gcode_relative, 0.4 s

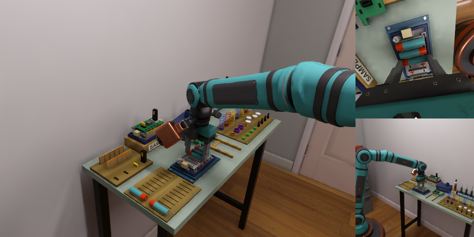R 692 -194 831, 0 0 -100, -99 -14 0, 63. Camera 201 407 1348, 63 -64 -45, -69 -72 6

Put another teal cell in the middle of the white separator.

G91 G1 X-0.3 Y0.0 Z-0.1 A0.0 B0.0 C0.0 S74.1
